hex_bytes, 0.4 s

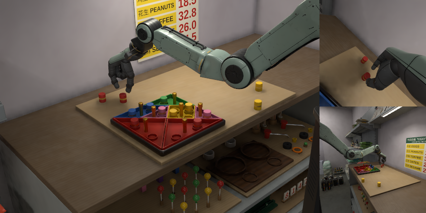R -164 650 1417, -2 100 2, -78 -3 63, 20, tips 19 29 149, 20 84 150, 8 52 90, -13 48 79. Base. Camera 726, -2 46 89, 100 4 0

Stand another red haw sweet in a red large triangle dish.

7FC813853800800800D2A800800800800800800800800800800800800800800800
